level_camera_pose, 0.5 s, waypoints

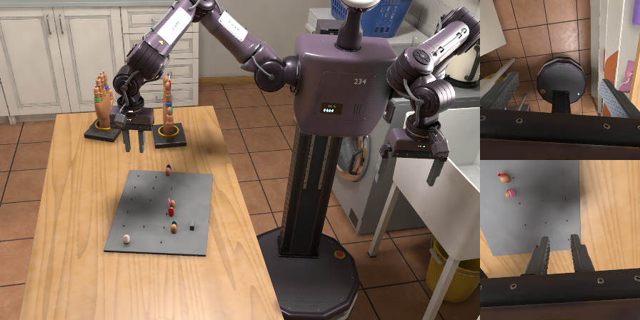R -252 770 1089, 0 100 1, -100 0 2, 28. L 415 645 840, 0 100 0, -100 0 0, 110. Base. Camera 1829, 3 59 81, 100 -6 0
R437693522500600501400500502028 L604661460500600500400500500110 B500500500

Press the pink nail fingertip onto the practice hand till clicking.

R463717508501600500400501497028
